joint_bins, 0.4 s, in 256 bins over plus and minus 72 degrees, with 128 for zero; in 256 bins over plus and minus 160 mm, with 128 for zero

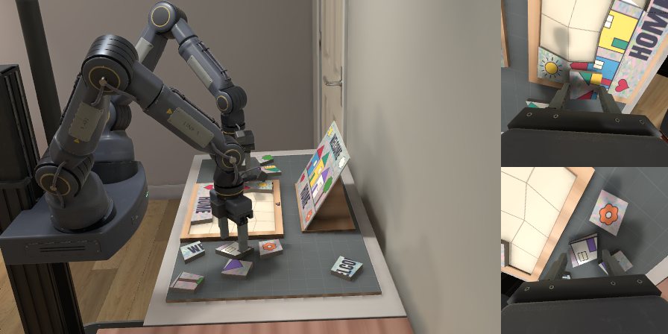R joints 8 33 4 106 -33 44 -17, 449 -249 47, 0 0 -100, 60 -80 0, 67. L joints -12 39 6 104 -32 48 -40, 446 102 69, 0 0 -100, -99 -16 0, 55. Torso joints 506. Base. Camera 535 -1330 697, -3 92 -39, 100 1 -6

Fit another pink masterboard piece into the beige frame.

128 128 128 128 128 128 128 156 119 143 130 112 129 133 134 123 128 128 128 128
